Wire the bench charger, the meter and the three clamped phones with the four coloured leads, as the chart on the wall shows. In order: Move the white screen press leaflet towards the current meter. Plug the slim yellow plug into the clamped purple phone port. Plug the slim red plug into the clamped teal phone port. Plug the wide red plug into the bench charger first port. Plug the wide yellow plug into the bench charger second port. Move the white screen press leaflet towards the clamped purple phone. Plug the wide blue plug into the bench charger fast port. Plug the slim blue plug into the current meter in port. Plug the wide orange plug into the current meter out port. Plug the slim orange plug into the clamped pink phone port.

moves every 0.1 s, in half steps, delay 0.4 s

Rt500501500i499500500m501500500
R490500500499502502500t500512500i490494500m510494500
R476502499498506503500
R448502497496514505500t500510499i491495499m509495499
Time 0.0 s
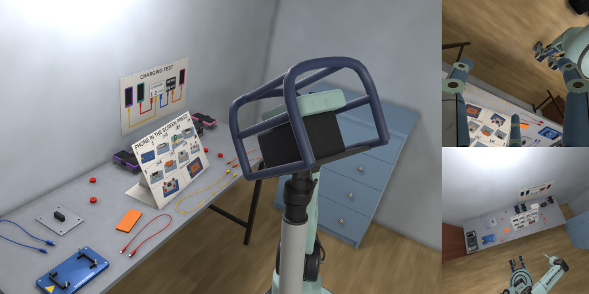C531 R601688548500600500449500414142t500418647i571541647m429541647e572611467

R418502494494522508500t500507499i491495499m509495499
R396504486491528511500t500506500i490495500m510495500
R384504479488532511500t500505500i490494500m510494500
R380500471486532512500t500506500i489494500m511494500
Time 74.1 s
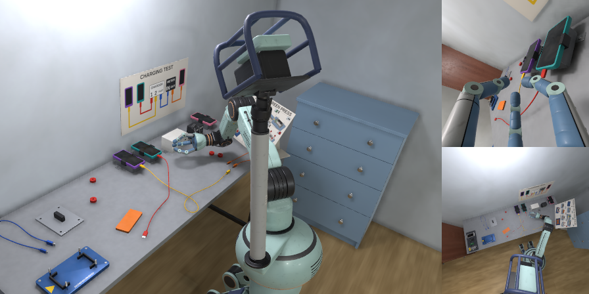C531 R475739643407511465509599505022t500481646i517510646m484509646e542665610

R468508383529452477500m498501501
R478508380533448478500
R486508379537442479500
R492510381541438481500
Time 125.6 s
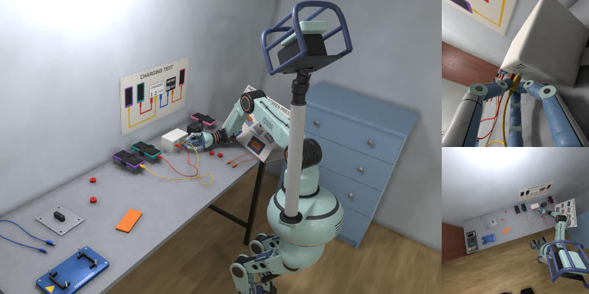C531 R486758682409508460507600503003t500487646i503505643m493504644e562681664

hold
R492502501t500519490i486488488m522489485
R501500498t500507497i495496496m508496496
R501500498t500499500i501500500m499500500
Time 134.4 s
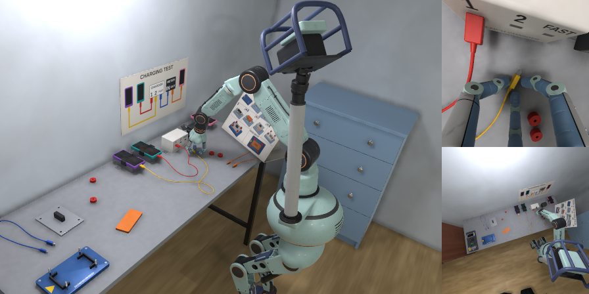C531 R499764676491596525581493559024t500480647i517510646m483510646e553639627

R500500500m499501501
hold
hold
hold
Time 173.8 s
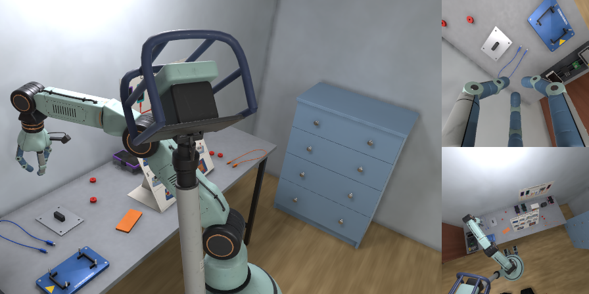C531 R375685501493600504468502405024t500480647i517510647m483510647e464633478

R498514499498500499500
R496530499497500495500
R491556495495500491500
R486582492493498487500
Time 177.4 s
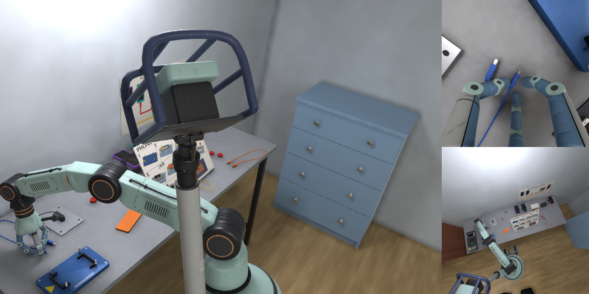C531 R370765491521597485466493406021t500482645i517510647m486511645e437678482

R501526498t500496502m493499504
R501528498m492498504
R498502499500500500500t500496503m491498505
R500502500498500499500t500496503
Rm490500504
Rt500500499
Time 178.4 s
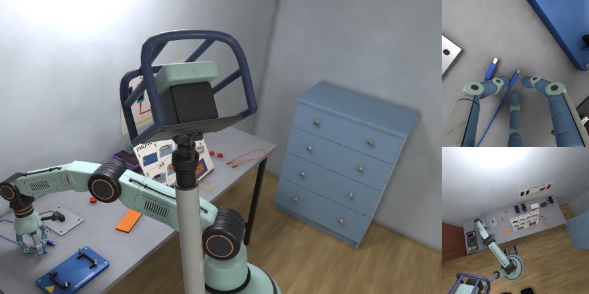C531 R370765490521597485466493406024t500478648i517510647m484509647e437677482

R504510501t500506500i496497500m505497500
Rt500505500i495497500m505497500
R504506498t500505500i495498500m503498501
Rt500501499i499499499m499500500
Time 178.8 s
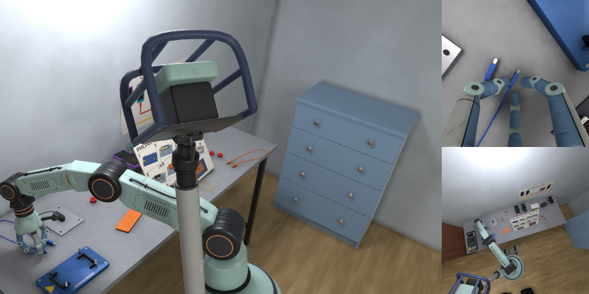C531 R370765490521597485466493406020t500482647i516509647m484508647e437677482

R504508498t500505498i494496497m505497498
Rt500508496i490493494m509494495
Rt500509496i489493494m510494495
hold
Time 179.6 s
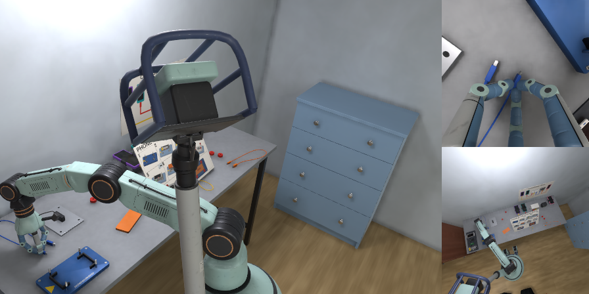C531 R370765491523596485467493406004t500488646i508507646m494506645e437678482

R501492498
R500486500t500507497i494494496m505495496
R500482500t500506498i496495498m504496498
R500484500
R500488500i495495497
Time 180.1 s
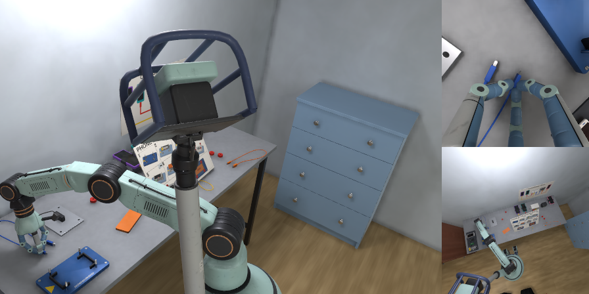C531 R371764490523596485467493406004t500488646i508507646m494505645e437678482

hold
hold
hold
R500506500
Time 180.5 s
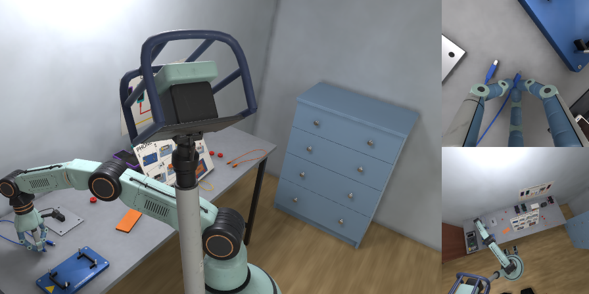C531 R371761490523596484467493406004t500488647i508507646m494505646e438676482

R500510500
R500514500
R500516500
R500516500
R500512500
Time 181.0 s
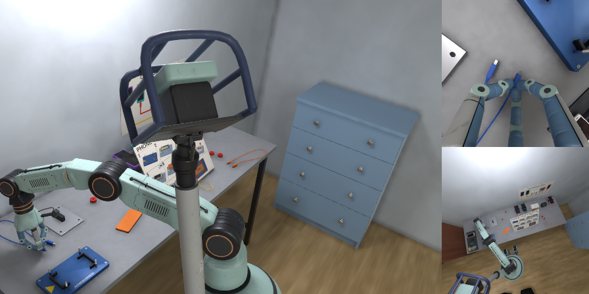C531 R371762490523596484467493406004t500488647i508506646m494505646e437676482

R500508500
hold
Rt500503498i498497498m500498498
Rt500497499i505501500m494501500
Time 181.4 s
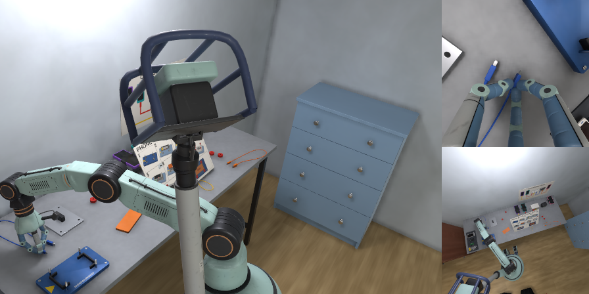C531 R371765490523596484467493406004t500488647i508506646m494505646e437678482

Rt500492500i509503500m489504501
R500504500t500492501i509503501m489504502
Rt500492501i508503501m490504502
Rt500493501i503501500m490504502
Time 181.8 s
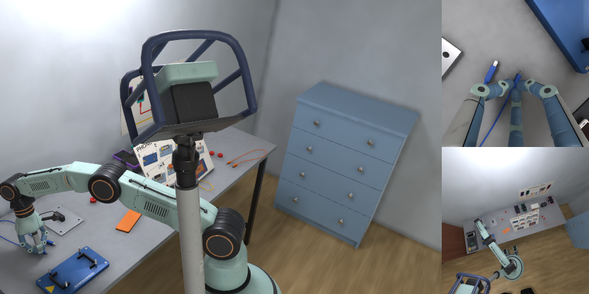C531 R371765490523596485467493406005t500488646i508507646m494506645e437678482

Rt500494501i501500500m490504502
Rt500495502m490504503
Rt500497501i499500500m494502502
Rt500502499i495497498m502498500
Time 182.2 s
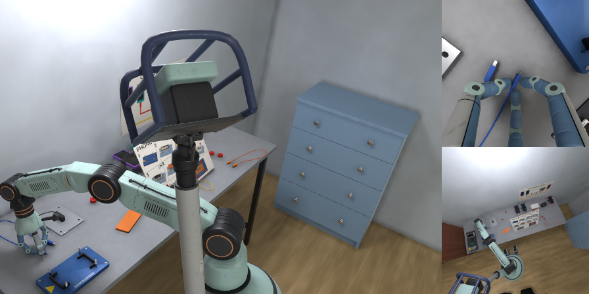C531 R371765490523596485467493406020t500482646i518510647m487508645e437678482

R500504500t500506498i491495496m507496498
R500498500t500507498i491495496
R500482500m505496498
R502468504t500496502i507504503m493503503
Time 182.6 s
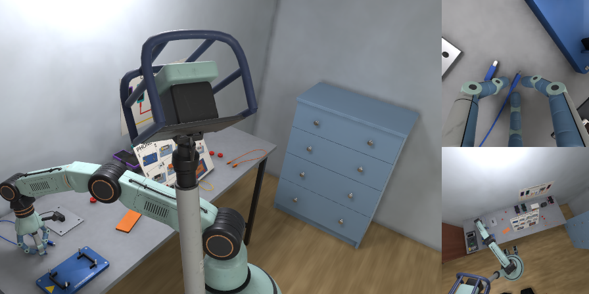C531 R371765490523596485467493406024t500479646i518510646m484510645e437678482

R507466523
R512472543m493504503
R512482546
R513494538500498500500
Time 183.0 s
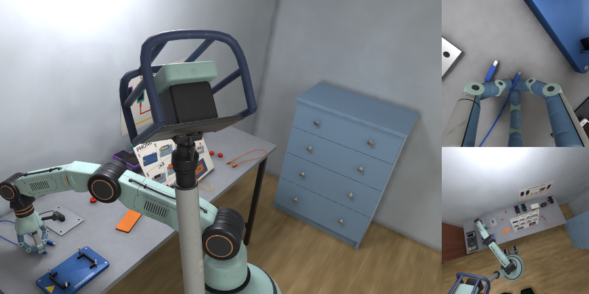C531 R371763491523596484467493406008t500486644i509505643m491505643e438676482

R507498521
hold
R500500500
hold
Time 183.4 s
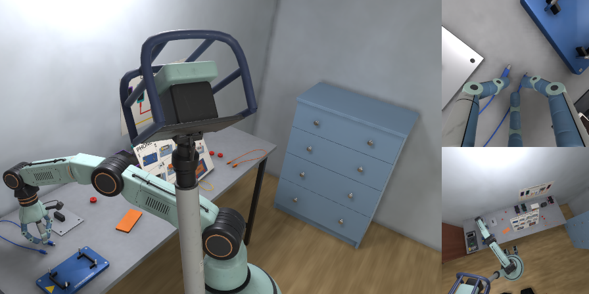C531 R373758499523596484467493406023t500480646i517510646m483510646e440673486

R500502500
R502514501502502501500
R502526501
R500528500500502500500
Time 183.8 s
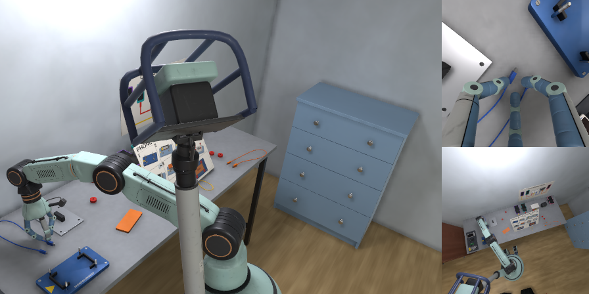C531 R374758500523596485468493406024t500480646i517510646m483510646e440673487

R500524500
R500514500
hold
hold
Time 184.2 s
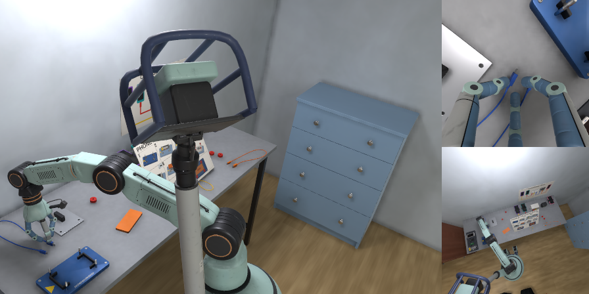C531 R374760501522596485467493406024t500480646i517510646m483510646e440674487

R500500500
R500502500
R500506500
R500508500
R500506500
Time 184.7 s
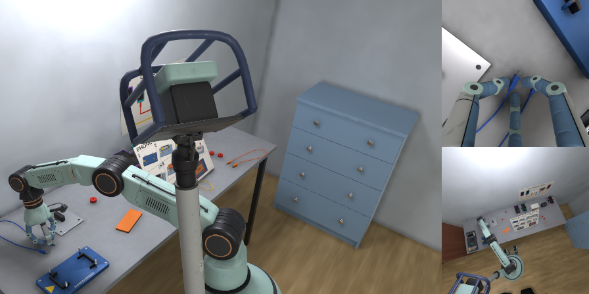C531 R374764501522596485466493406024t500480646i517510646m483510646e439676487

R500508500
R500500500
hold
Rm499501501
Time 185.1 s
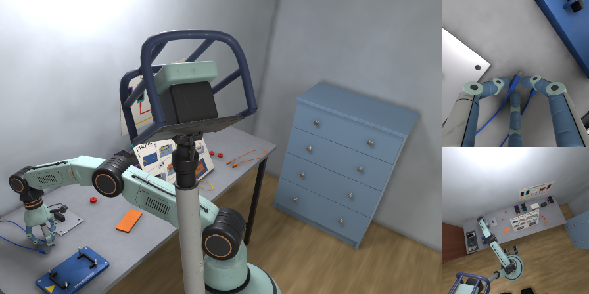C531 R374765501522596485466493406023t500480646i517510646m483510646e439676487

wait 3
Rt500502500i499499500m501499501
Rt500504500i496498500m503498500
R500502500t500504500m504498500
Rt500504500i496498500m504497500
R500502500t500504500i496498500m504498500
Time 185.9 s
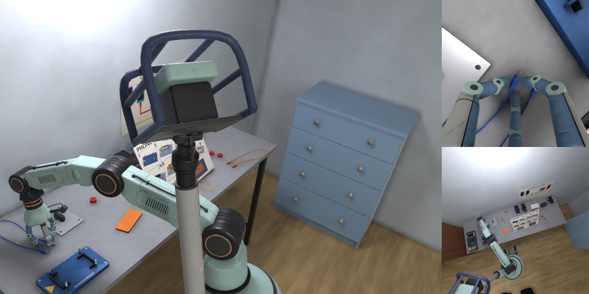C531 R374765501522596485466493406023t500481646i517510646m483510646e439676487

Rt500504500i496498500m504498500
Rt500499500i500499500m502499500
Rt500503498i497497498m503497498
Rt500506497i493495496m507495496
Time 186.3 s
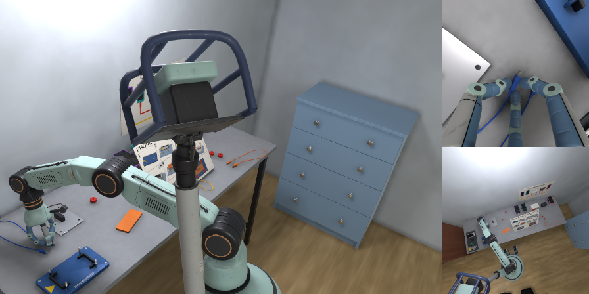C531 R374765501522596485466493406013t500485646i513508647m488507646e439676487

Rt500508496i491494495m508494495
Rt500505498i495497497m505496497
R500496500t500505498
R500492500
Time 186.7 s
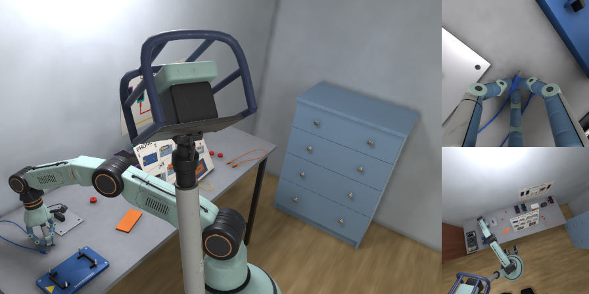C531 R374765501522596485466493406010t500486646i511507646m490506646e439676487

R500488500
R500486500
R500484500
R500484500
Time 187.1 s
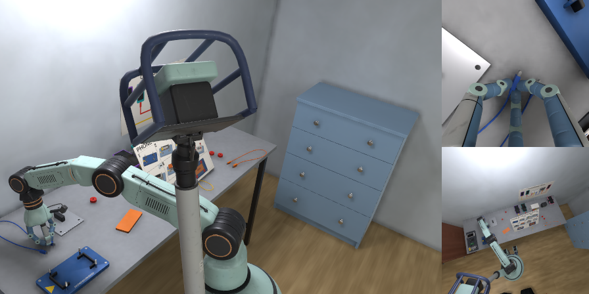C531 R374764501522596485466493406007t500486646i508506645m491506645e439676487

R500488500
R500494500
hold
hold
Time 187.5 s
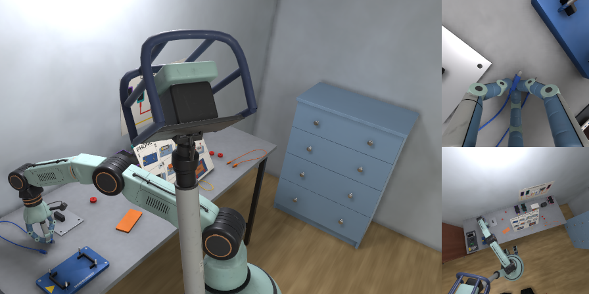C531 R374761501522596485466493406007t500486646i508506645m491506645e439674487

R498486499t500507497i496496497m506495496
R498466496t500511495i491493494m511492493
R497436495499508502500t500514493i488491492m514491491
R494408495496520502500
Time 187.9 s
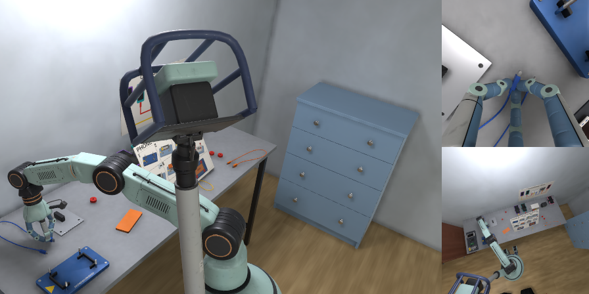C531 R374760501522596485466493406007t500486646i508506645m491506645e440674487

R490390497492544504500
R490382497487568507500t500514493i488491492m514490490
R491378498482576506500t500516491i486490490m516489488
R494376501479576504500t500518490i484489488m518487486
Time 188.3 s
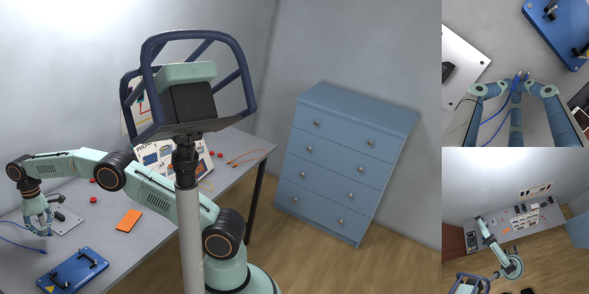C531 R373750500521596483462492408005t500487646i506506644m493506645e441670486

R494378501478572503500t500519489i483488487m519487485
R494378501476566501500
R497378500474562500500t500518490
R499378502472558500500
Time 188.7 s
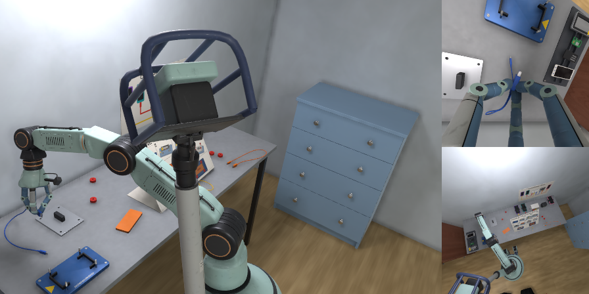C531 R370720499501594465419480444004t500487646i505506644m493506645e450653490

R500378500472554500500
R502380501472548500500
R504378501472544500500t500516491i487489490m516489488
R508376499469542501500t500517490i485488488m518488486
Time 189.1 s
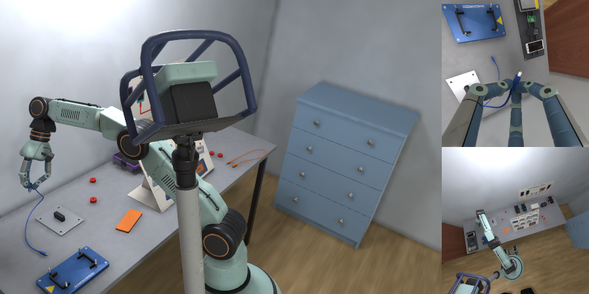C531 R369693498480586453404473493004t500487646i505506643m493506645e460641491

R512380497469538501500t500518490i484488488m519487486
R518380496467534500500
R522382495468530498500
R528384497467530497500
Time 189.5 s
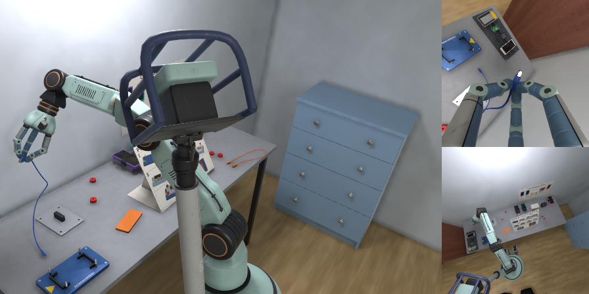C531 R369665498462575446408476532004t500487646i505506643m493506645e469633491

R544392509461536492500
R561400523453540486500
R576424542446544478500
R586446558443546472500
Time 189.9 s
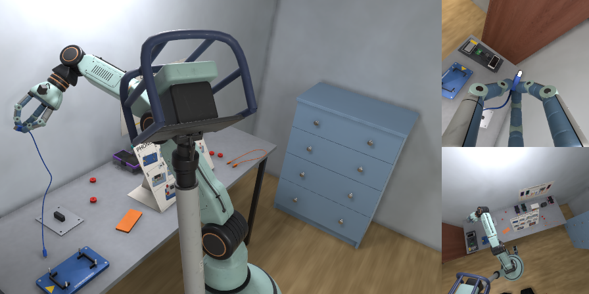C531 R373639497448561440419488558004t500487646i505506644m493506645e476627491

R595470567441548471500
R599486568440550470500
R601494569438550472500
R599498568437550476500
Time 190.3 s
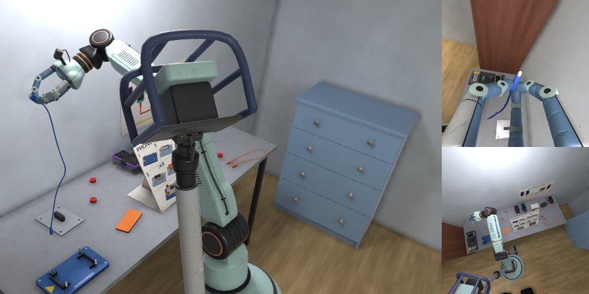C531 R389621506436546439444527579004t500487646i505506644m493506645e491618488

R596500569436550480500
R598500570437550483500
R599500568436548488500
R597500567437548493500
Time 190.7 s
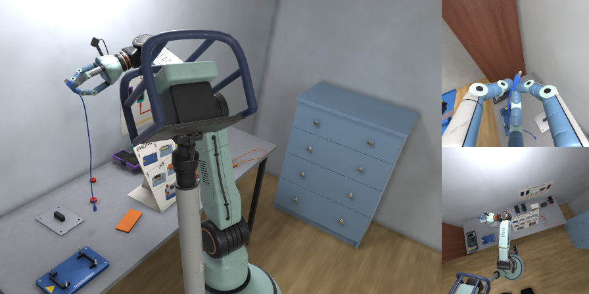C531 R411618521421532448484571569004t500487646i505506644m493506645e506611481

R594498562442544500500
R587498551449540503500
R561498536462528503500
R537500521478516503500
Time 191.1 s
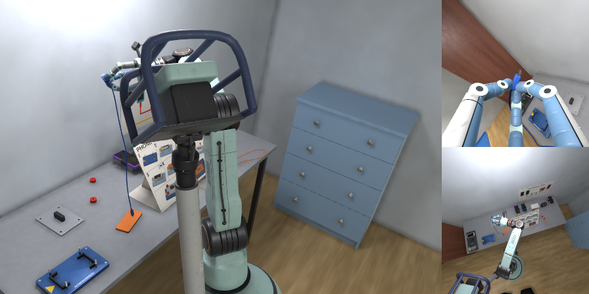C531 R433617536407518468509596527004t500487646i505506644m493506645e512609472

R515500510490508500500
Rt500513493i490491492m513490491
R500502500i490491493
hold
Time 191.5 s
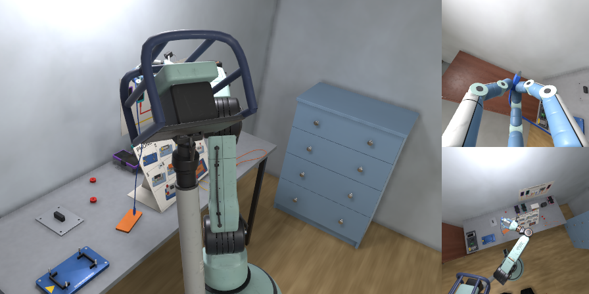C531 R447616545401508486508600496004t500487646i505506644m493506645e513608467

hold
hold
hold
hold
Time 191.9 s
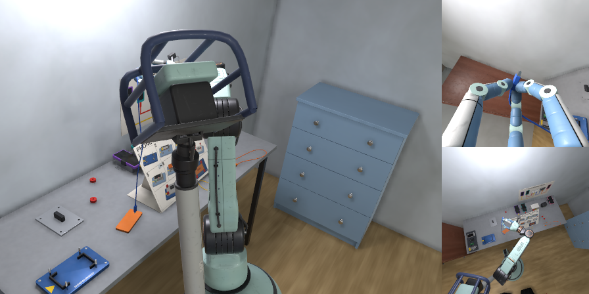C531 R448616545401508487509599495004t500487646i505506644m493506645e513608467

hold
hold
hold
B500498500
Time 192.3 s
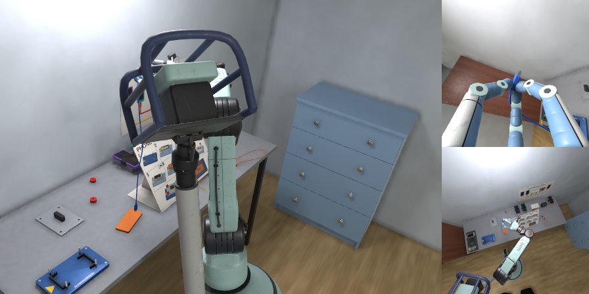C531 R448616545401508487509599495004t500487646i505506644m493506645e513608467

B500496500
B500495500
B500493500
B500491500
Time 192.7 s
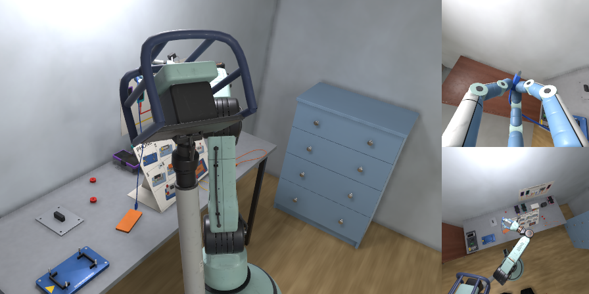C531 R448616545401508487509599495004t500487646i505506644m493506645e513608467

B500489500
B500488500
B500486500
B500484501
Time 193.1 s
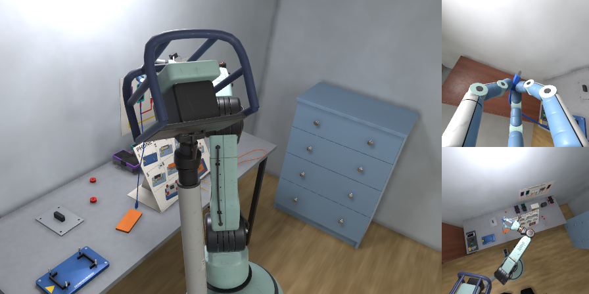C531 R449616548401508487509599495004t500487646i505506644m493506645e515608469

B500482501
B500481500
B500480500
B499478500
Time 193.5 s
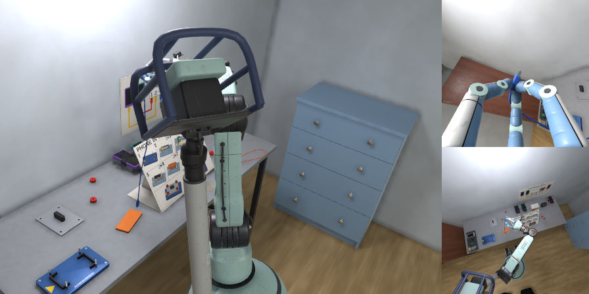C531 R452616552401508487509599495004t500487646i505506644m493506645e517608473

B499476500
B500475500
B500474501
B500472501
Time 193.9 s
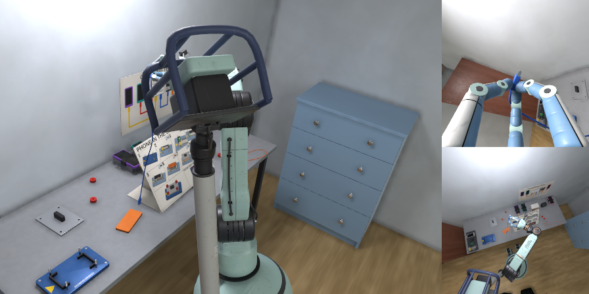C531 R458616560401508487509599495004t500487646i505506644m493506645e523608482

B500471500
B500470500
B500468500
B500467501
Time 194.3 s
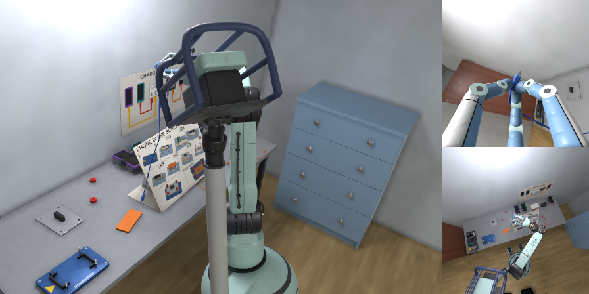C531 R464616570401508487509599495004t500487646i505506644m493506645e530608491

B500466501
B499465500
B499465500
B500464501
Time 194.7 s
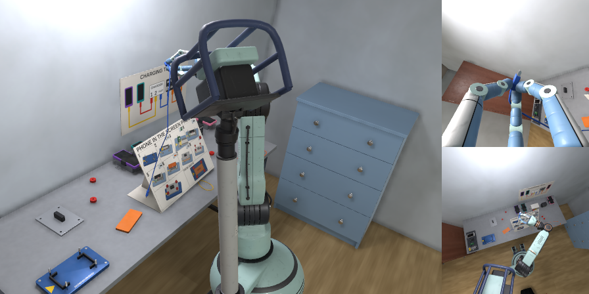C531 R472616581401508487509599495004t500487646i505506644m493506645e537608503

B500463501
B500462500
B500461500
B500461501
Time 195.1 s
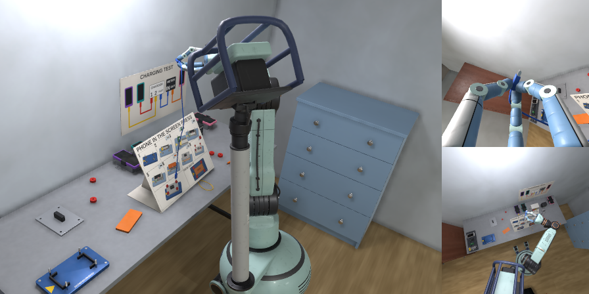C531 R481616594401508487509599495004t500487646i505506644m493506645e546608515

B499461501
B499460500
B500460500
B500460501
